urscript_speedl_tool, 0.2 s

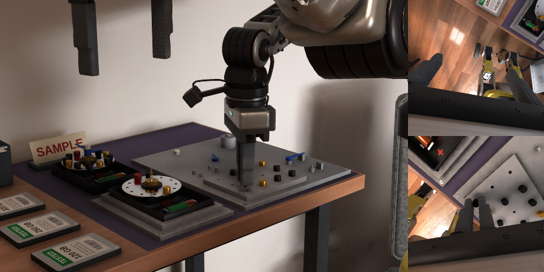R 65 372 1027, 0 100 0, -19 0 98, 11. L -85 124 733, 0 100 0, 57 0 82, 110. Base. Camera 1266, 0 28 96, 100 1 0

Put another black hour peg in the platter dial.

speedl(in_tool([0.158, -0.031, -0.087, 0.00, 0.00, 0.00]), a=5) # right
rq_move(236) # right
speedl(in_tool([0.000, 0.000, 0.000, 0.00, 0.00, 0.00]), a=5) # left
rq_move(0) # left
set_base([0.000, 0.000, 0.00])
